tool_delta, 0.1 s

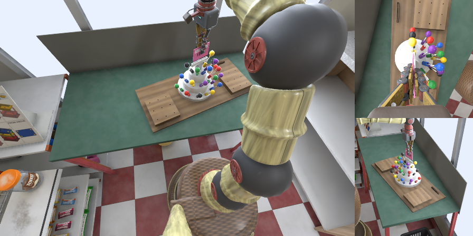R 116 439 599, 6 100 4, 53 0 -84, 2. Camera 717, 0 88 47, 100 0 0

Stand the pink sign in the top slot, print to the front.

R499501506501501499498
